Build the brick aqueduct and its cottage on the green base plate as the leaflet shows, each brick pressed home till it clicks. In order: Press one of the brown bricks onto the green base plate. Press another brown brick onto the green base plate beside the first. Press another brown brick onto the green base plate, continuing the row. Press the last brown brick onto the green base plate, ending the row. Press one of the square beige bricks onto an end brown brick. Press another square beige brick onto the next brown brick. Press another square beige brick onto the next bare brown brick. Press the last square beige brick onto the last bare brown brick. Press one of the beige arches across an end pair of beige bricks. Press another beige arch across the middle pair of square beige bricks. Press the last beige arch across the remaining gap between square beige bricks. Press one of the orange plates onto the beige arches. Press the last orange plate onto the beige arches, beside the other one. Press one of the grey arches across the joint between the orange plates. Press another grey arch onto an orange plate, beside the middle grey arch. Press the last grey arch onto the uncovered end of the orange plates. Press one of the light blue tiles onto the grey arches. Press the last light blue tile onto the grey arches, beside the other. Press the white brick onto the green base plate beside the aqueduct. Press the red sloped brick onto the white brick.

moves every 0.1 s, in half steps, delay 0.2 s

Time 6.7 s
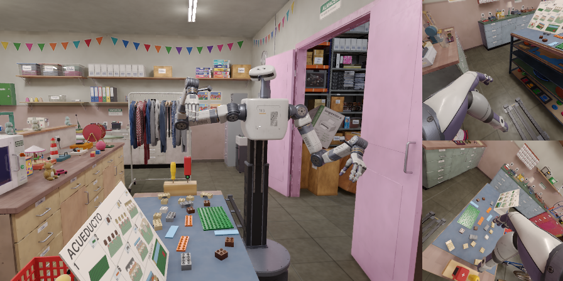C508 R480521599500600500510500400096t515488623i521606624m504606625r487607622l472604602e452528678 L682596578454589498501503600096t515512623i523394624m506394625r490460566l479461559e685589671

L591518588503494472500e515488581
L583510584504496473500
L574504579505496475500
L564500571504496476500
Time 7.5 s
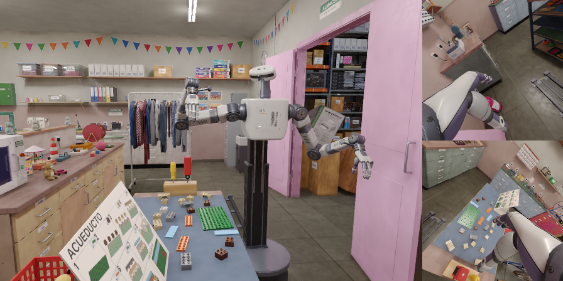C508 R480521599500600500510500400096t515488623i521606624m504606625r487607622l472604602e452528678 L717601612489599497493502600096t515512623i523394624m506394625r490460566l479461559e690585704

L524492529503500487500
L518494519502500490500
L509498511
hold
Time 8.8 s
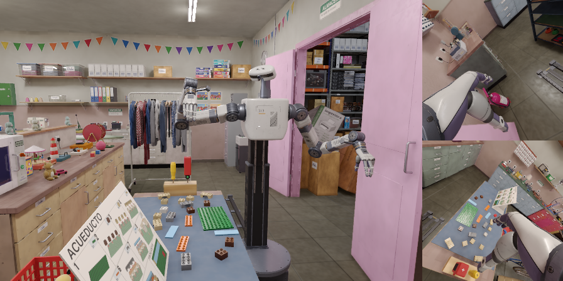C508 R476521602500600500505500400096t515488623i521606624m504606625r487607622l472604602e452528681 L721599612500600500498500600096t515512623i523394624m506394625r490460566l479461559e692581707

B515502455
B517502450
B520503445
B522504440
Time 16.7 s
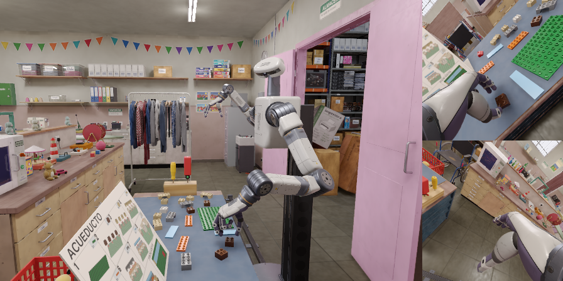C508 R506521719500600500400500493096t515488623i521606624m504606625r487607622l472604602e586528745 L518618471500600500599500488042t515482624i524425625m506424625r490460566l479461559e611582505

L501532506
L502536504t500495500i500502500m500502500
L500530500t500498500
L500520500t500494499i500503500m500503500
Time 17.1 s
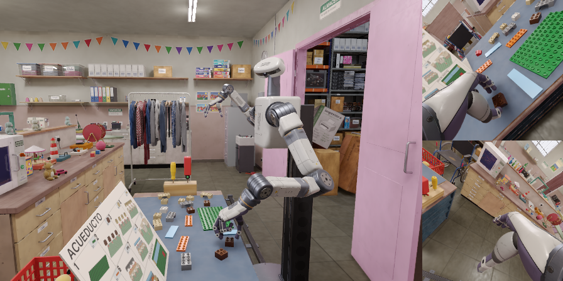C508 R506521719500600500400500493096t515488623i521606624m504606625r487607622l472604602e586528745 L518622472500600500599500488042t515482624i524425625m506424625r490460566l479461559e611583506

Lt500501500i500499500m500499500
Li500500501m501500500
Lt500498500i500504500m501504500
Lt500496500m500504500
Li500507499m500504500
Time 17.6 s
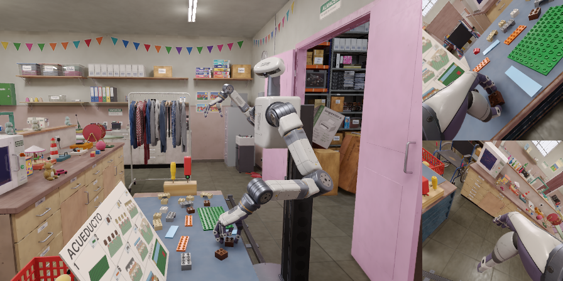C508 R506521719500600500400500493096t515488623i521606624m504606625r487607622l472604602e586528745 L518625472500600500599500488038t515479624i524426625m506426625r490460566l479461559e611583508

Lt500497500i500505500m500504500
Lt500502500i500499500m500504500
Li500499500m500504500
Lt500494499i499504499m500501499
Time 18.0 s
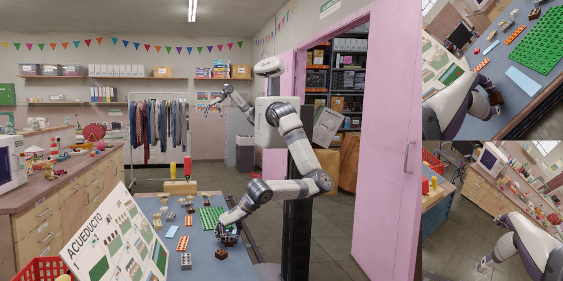C508 R506521719500600500400500493096t515488623i521606624m504606625r487607622l472604602e586528745 L518625472500600500599500488030t515476624i524432625m506431625r490460566l479461559e611583508

Lt501481496i499510498m500505498r500499498l500499498
Lt502471491i498514496m499510496r500500497l501500497
Lt503471490i498514496m499513495r500500497l501499497
Li498516495m499514495r500500497l501499498
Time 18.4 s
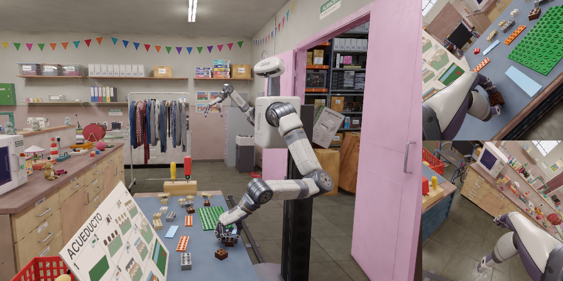C508 R506521719500600500400500493096t515488623i521606624m504606625r487607622l472604602e586528745 L518625472500600500599500488028t515475624i524433625m507432625r490460565l479461559e611583508

Lr500500497l500500498
Lr500500497l500500498
Lr500500497l500500498
hold
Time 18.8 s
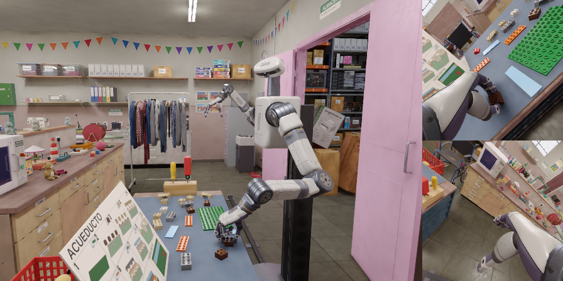C508 R506521719500600500400500493096t515488623i521606624m504606625r487607622l472604602e586528745 L518625472500600500599500488026t515474624i524433625m506433625r490460562l479460556e611583508

L500496500r500499497l500499498
L500482500
L498466503500498500500e498500499
L488464521500494500500r499499499l500499499
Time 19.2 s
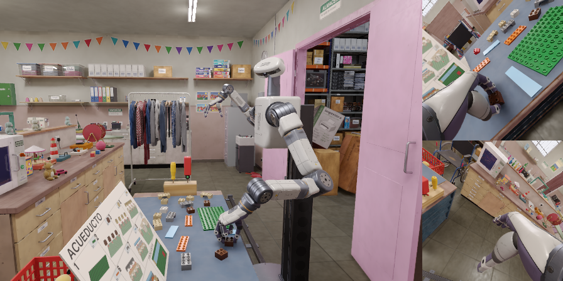C508 R506521719500600500400500493096t515488623i521606624m504606625r487607622l472604602e586528745 L518625472500600500599500488026t515474624i524433625m506433625r490459558l479459553e611583507

L477470540500488500500
L468474561500484500500
L460476577502480501500t504472490r500499499l500500499
L455480583502478501500
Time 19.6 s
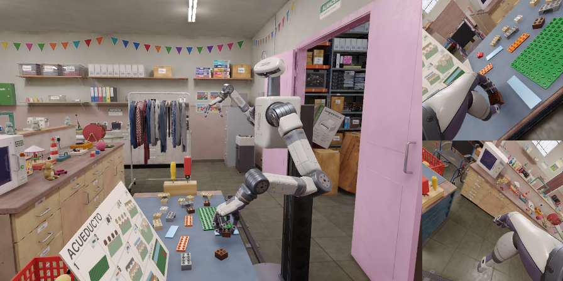C508 R506521719500600500400500493096t515488623i521606624m504606625r487607622l472604602e586528745 L515618477500600499600500494026t515474624i524433625m506433625r490458557l478458552e611584509

L456482582502478501500
L461490575502482501500e463528547
L466500564500484500500
L476518546501486498500
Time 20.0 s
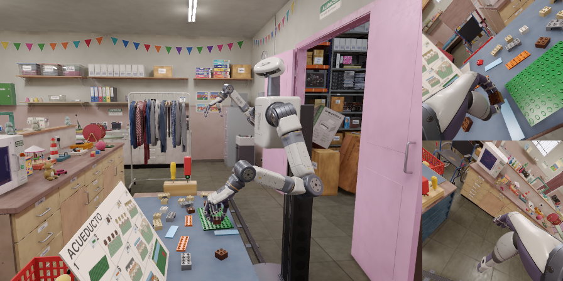C508 R506521719500600500400500493096t515488623i521606624m504606625r487607622l472604602e586528745 L506613494499600500600501510026t515474624i524433625m506433625r490458556l478458551e606590517

L484530530502490501500
L493534514502494501500
L499528502
L500518500
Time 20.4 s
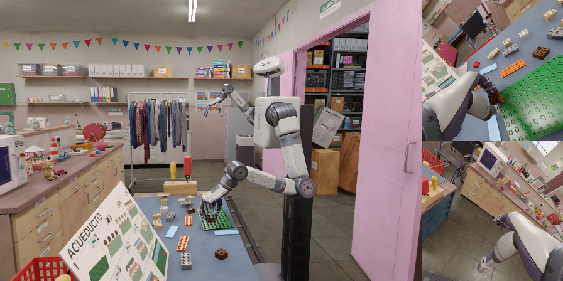C508 R506521719500600500400500493096t515488623i521606624m504606625r487607622l472604602e586528745 L501618504499600501598501519026t515474624i524433625m506433625r490458556l478458551e601594526

L500510500
hold
hold
hold
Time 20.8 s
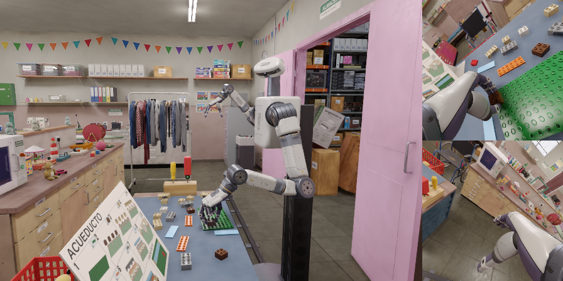C508 R506521719500600500400500493096t515488623i521606624m504606625r487607622l472604602e586528745 L501621503499600501598501519026t515474624i524433625m506433625r490458556l478458551e601594528

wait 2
L499504497498500499500
L498506496497500498500
L498506496
L498508499
L500510500
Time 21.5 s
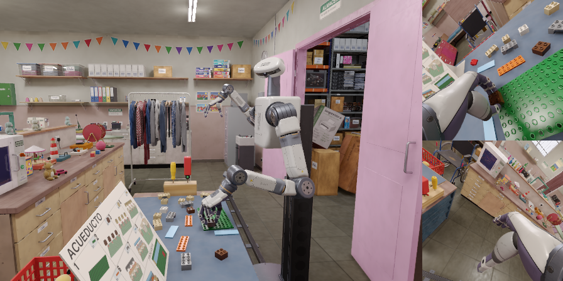C508 R506521719500600500400500493096t515488623i521606624m504606625r487607622l472604602e586528745 L501622503500600500598500519026t515474624i524433625m506433625r490458556l478458551e601594527

L502510501
hold
hold
hold
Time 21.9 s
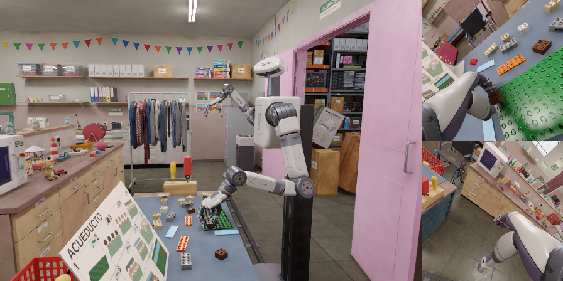C508 R506521719500600500400500493096t515488623i521606624m504606625r487607622l472604602e586528745 L501623503499600500598501519026t515474624i524433625m506433625r490458556l478458551e601595528

L500514500t503468488i498518494m500515494r500499500
L500520500t503468487
L502522501t503467487m499515494
L503522499i497518494
L500520500
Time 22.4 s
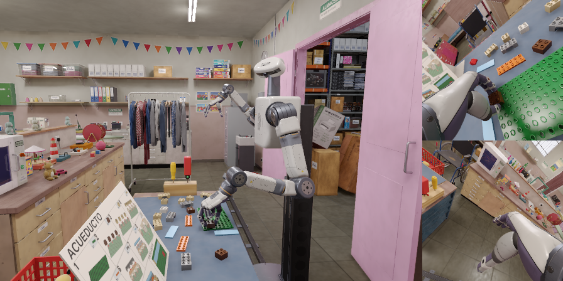C508 R506521720500600500400500493096t515488623i521606624m504606625r487607622l472604602e586528745 L501623503499600500598501519025t515474624i524434625m507433624r490457556l478458551e601595528

hold
hold
hold
L503510499t503474492i499513497m500512496
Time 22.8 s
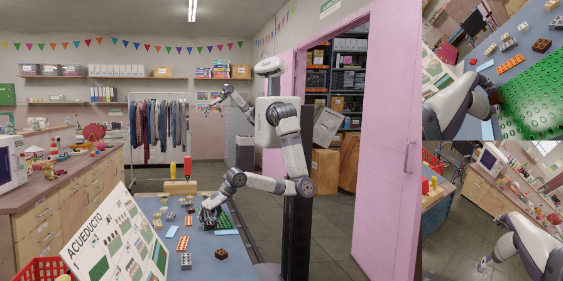C508 R507521720500600500400500493096t515488623i521606624m504606625r487607622l472604602e586528745 L501624503499600499598501519025t514474624i523434625m506433624r490457556l478458551e601595528

L503502499t501491498i500505499m500504499
Lt500501500i500499500m500499500
L500500500t500503500i499497500m500497500
L501482498500502500500t500505500i499495500m500495500
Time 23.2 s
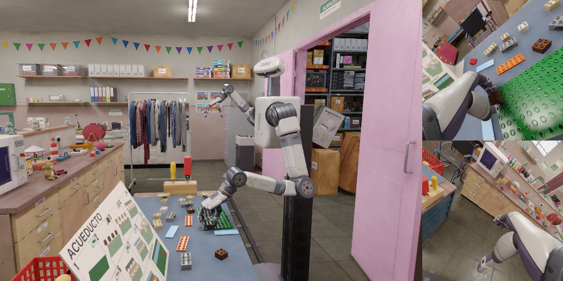C508 R506521719500600500400500493096t515488623i521606624m504606625r487607622l472604602e586528745 L501624503500600500598500519027t515475624i524433625m506432625r490457556l478458551e601595528

L503466492500506500500t500502500i500498500m500498500r500501502l500501501
L506464470500518500500t500505500i500496500m500496500r500502503l501501504
L508472450500528500500i501496500m500497500r500503504l500501503
L510480432500532500500r500501506l501501505e503468425
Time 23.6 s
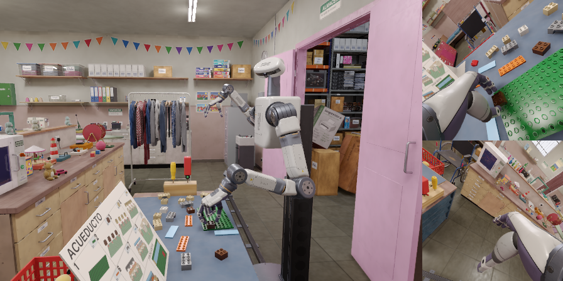C508 R506521719500600500400500493096t515488623i521606624m504606625r487607622l472604602e586528745 L501619502500600500599500516035t515478624i523429625m506428625r490458557l478459551e601594526

L513482424500536500500e500464425
L514484423500538500500m500499500r500501503l500500503e498460426
L513484424500538500500r500500502l500500502e493458429
L511484423501536498500r500500502l500500502e486458435
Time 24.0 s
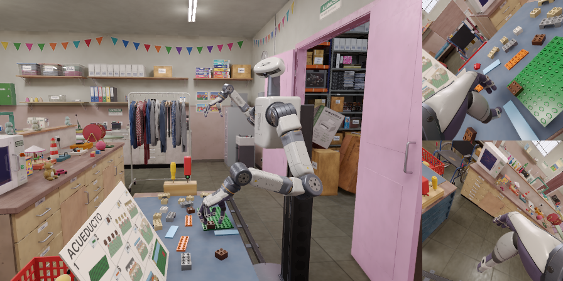C508 R506521719500600500400500493096t515488623i521606624m504606625r487607622l472604602e586528745 L503615487500600500600500491042t514482624i524425625m506425625r490459563l479460557e602588510

L511484423501536498500r500500502e480458440
L513486421500538500500e476458443
L513488421500538500500l501501501e471458446
L512494426500536500500
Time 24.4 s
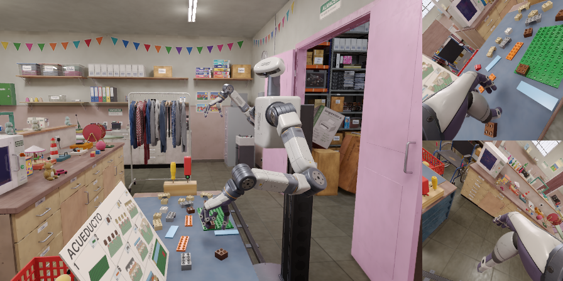C508 R506521719500600500400500493096t515488623i521606624m504606625r487607622l472604602e586528745 L506611471500600500593500464042t514482624i524425625m506425625r490460565l478460559e599579496

L510502432498534499500
L508516445498530499500
L507528461500524500500
L504534481500516500500
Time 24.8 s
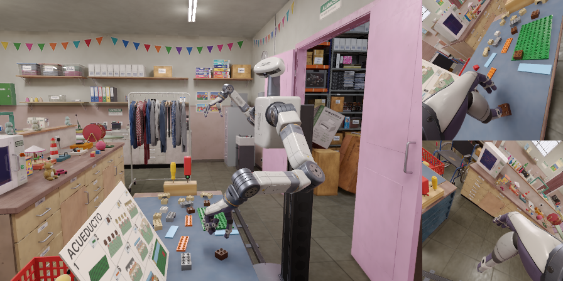C508 R506521719500600500400500493096t515488623i521606624m504606625r487607622l472604602e586528745 L509611455500600500581500441042t514482624i524425625m506425625r490460566l479461560e592570486

L501530496
L500516500497502501500
hold
hold
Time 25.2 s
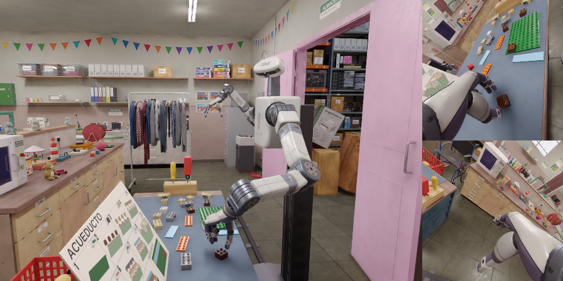C508 R506521719500600500400500493096t515488623i521606624m504606625r487607622l472604602e586528745 L509617452500600500575500433042t514482624i524425625m506425625r490460566l479461560e587568483

L502508501501506498500
L503516502501512498500
L502520501502514501500
L502522501502512501500
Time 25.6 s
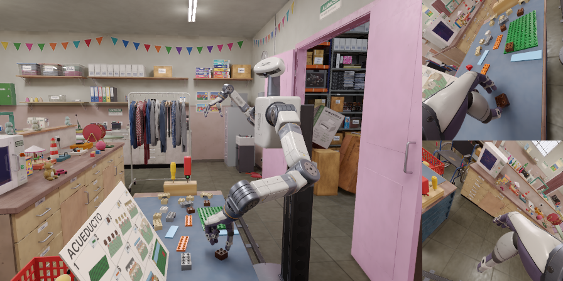C508 R506521719500600500400500493096t515488623i521606624m504606625r487607622l472604602e586528745 L510618452501600500572499431042t514482624i524425625m506425625r490460566l479461560e587568483

L502526501500508500500t501495500i499503500m500502500l500500499
L502530501t501498500i500502500l500499500
L500520500t501494500i500503500m500503500l500500499
Lt500501500i501500500m500499500l500500501
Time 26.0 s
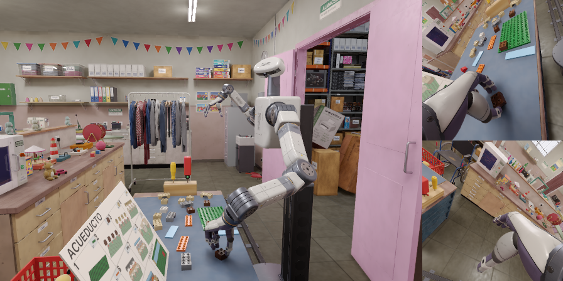C508 R506521719500600500400500493096t515488623i521606624m504606625r487607622l472604602e586528745 L510624452500600500567500426039t515480624i524426625m506426625r490460566l479461559e584568483

Lt500501500i500499500m500500501
Lt500497500i500505500m500504500
Lt500496500
L500500500m500506500
Lt500497500i500505500m500505500
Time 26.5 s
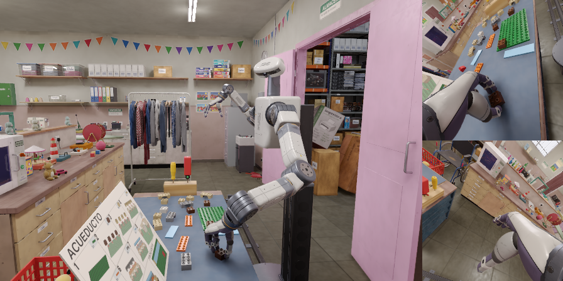C508 R506521719500600500400500493096t515488623i521606624m504606625r487607622l472604602e586528745 L510625452500600500567500426036t515479624i524428625m506427626r490460566l479461560e583568484

Lt500501500i499500500m500505500
Lt500494499i499503499m500502499l500500499
Lt501482496i499508498m500506497r500499498l500500498
Lt503471491i499513496m499511495r500500497l501500497
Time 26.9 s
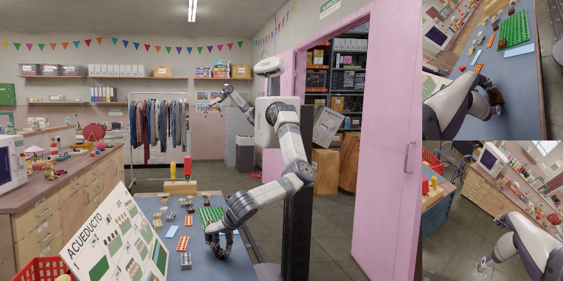C508 R506521719500600500400500493096t515488623i521606624m504606625r487607622l472604602e586528745 L510625452500600500567500426029t515477624i524433626m506433626r490460566l479461560e583568484

Lt503471490i498514496m499513495r500500497
Lt503471490i498516496m499515495r500500497l501499497
Li498516495r500500497
Lr500500497l500500498
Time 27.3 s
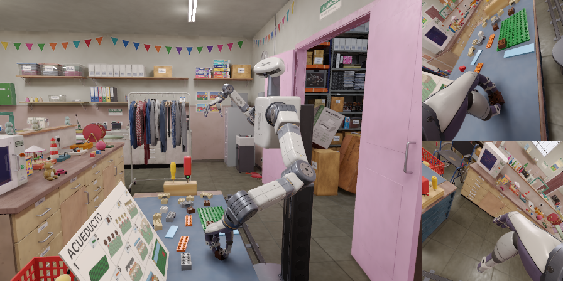C508 R506521719500600500400500493096t515488623i521606624m504606625r487607622l472604602e586528745 L510625452500600500567500426026t515474624i524433625m506433625r490460563l479461557e583568484

Lm500514494r500500497l500500498
L500498500
L499482502500502500500r500499497l500499498
L500464507500504500500
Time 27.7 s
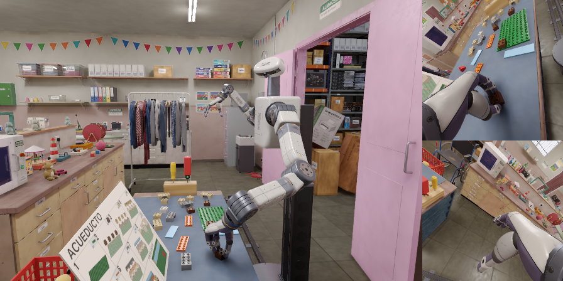C508 R506521719500600500400500493096t515488623i521606624m504606625r487607622l472604602e586528745 L510625452500600500567500426026t515474624i524434625m506434625r490460560l479460554e583568484

L495464528500508500500
L492474555500512500500r499499499l500499498
L486482580500518500500
L482486597501522498500
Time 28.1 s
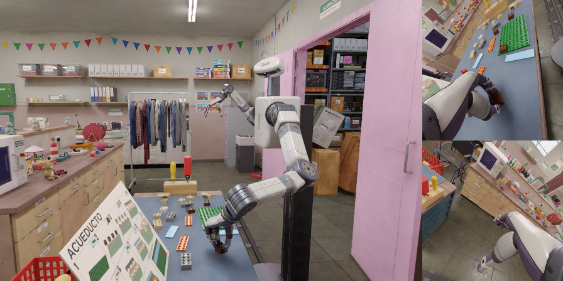C508 R506521719500600500400500493096t515488623i521606624m504606625r487607622l472604602e586528745 L509620454500600500565500424026t515474624i524434625m506434625r491459557l479459552e585568483

L480488603503524499500r500498499
L481488606503524499500
L482486604503524499500
L482486604502526501500
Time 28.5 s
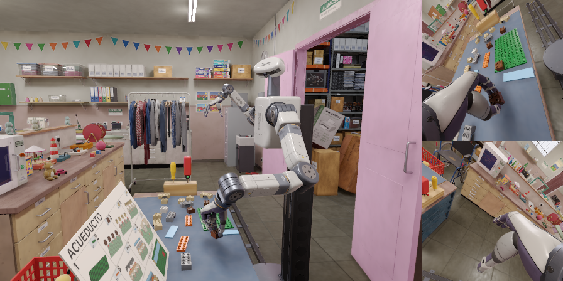C508 R506521719500600500400500493096t515488623i521606624m504606625r487607622l472604602e586528745 L506616474501600500552500415026t515474624i524434625m506434625r490458556l478459551e587571487

L482486604502524501500
L481488606503524499500
L480494600503524499500
L483504588500522500500
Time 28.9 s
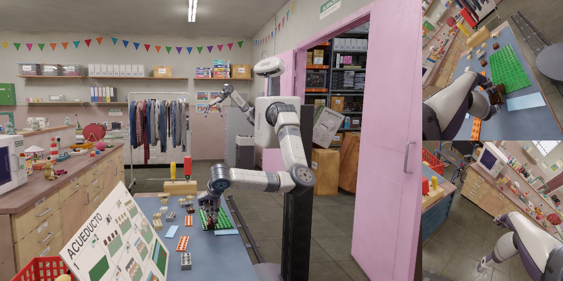C508 R506521719500600500400500493096t515488623i521606624m504606625r487607622l472604602e586528745 L502613496500600500536500407026t515474624i524434625m506434625r490457556l478459551e585575490

L488520567500516500500
L493532546502514501500
L496536524
L497532508
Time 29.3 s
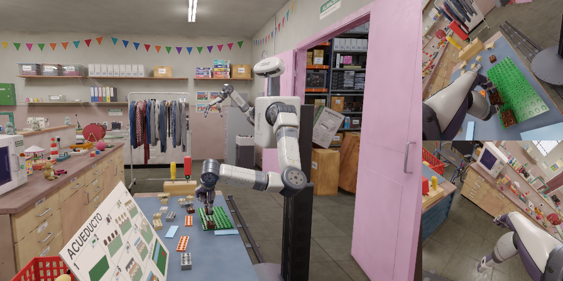C508 R506521719500600500400500493096t515488623i521606624m504606625r487607622l472604602e586528745 L499614515501600500521500402026t515474624i524434625m506434625r490457556l478459551e579578494

L500520500
L501510498
L500504500500502500500
hold
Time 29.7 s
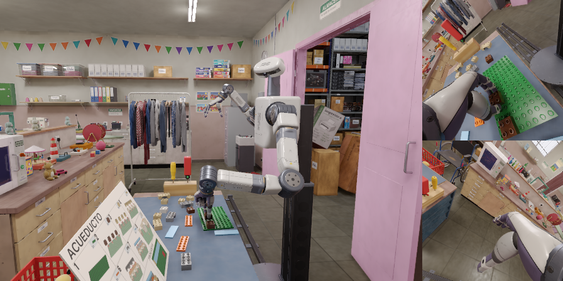C508 R506521719500600500400500493096t515488623i521606624m504606625r487607622l472604602e586528745 L498621518501600501518501402026t515474624i524434625m506434625r490457556l478459551e578580496

hold
hold
hold
L501500503498498499500
L498500506497496501500
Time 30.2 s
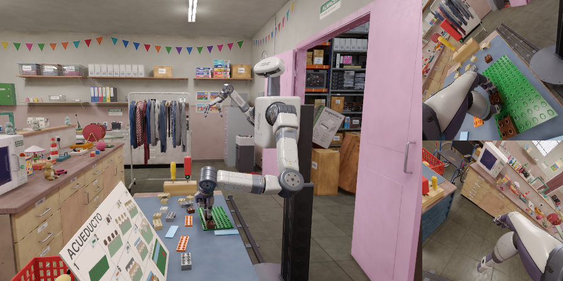C508 R506521719500600500400500493096t515488623i521606624m504606625r487607622l472604602e586528745 L498621518501600501517501401026t515474624i524434625m506434625r490457556l478459551e578580496

L498502506
L499504504
L500506500
L500508500
